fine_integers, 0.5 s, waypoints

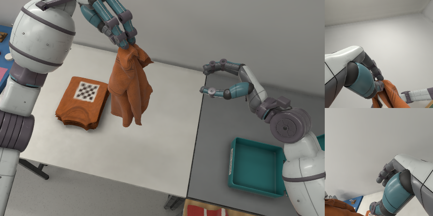R 706 -390 406, 23 94 -26, 97 -24 -1, 55, tips 21 19 153, 29 95 155, 6 95 154. L 685 -153 573, -65 -57 -50, 38 32 -87, 0, tips 23 -53 151, 29 -72 155, 6 -67 153. Base. Camera 295 -201 986, 47 -8 -88, -3 -100 7
70605,-38961,40623,-16023,-12450,-12163,5542,2131,1931,15309,2933,9494,15477,611,9532,15449,68549,-15286,57317,-10044,-21921,12796,0,2324,-5290,15077,2927,-7242,15475,614,-6718,15256,0,0,0

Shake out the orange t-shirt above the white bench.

70605,-38928,40625,-16017,-12439,-12187,5452,2130,1948,15306,2933,9483,15473,608,9521,15451,68499,-15233,57352,-10107,-21902,12719,48,2439,-7073,14341,2901,-5652,14791,584,-6363,15025,1,-2,1
